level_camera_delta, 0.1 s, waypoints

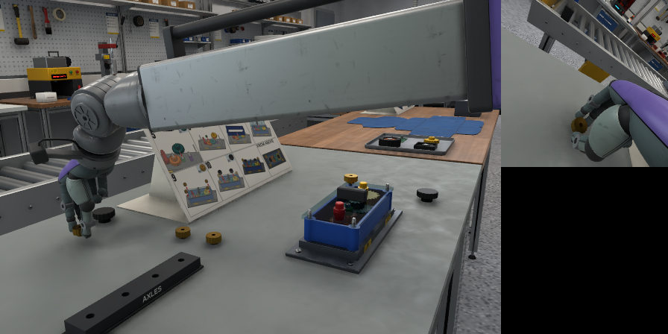R -278 256 627, -1 100 0, -65 0 76, 17, tips 15 30 122, 24 63 123, 6 62 122, -8 29 71, -16 30 61. Base. Camera 1137, -1 25 97, 100 2 0

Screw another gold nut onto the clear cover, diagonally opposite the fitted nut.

R500496500500500499485t501510497i499493498m500496498r500499495l501500499 B500500500
